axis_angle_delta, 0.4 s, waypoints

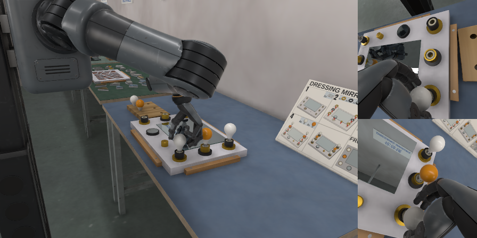R 401 -115 106, -42 3 -91, 87 -26 -41, 53, tips 17 12 123, 27 82 124, 6 82 125, -13 40 66. L 603 253 106, 36 21 -91, 68 61 41, 53, tips 17 -12 123, 27 -81 124, 6 -81 125, -13 -40 66. Base. Camera 19 -869 507, 41 84 -36, 90 -44 1

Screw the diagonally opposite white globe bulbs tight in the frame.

right position: -0.1 0.3 0.0; rotation: 0.01 0.01 1.00 49.6; thumb: 0.0 0.0 0.0; index: 0.0 0.0 0.0; middle: 0.0 0.0 0.0; ring: 0.0 0.0 0.0
left position: 0.3 -0.3 0.0; rotation: -0.01 0.00 1.00 48.3; gripper: 5.3; thumb: 0.0 0.0 0.0; index: 0.0 0.0 0.0; middle: 0.0 0.0 0.0; ring: 0.0 0.0 0.0
base: 0.0 0.0 0.0
